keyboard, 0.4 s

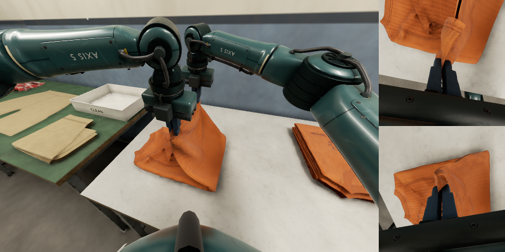R 28 228 469, 2 99 16, 95 3 -31, 4. L -42 226 272, 1 99 17, 95 4 -32, 4. Base. Head 0 38. Camera 1251, 0 61 79, 100 0 0

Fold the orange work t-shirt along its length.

R> a37 f37 w12 k1 l1 x4 L> a37 f37 w13 k2 l1 x4
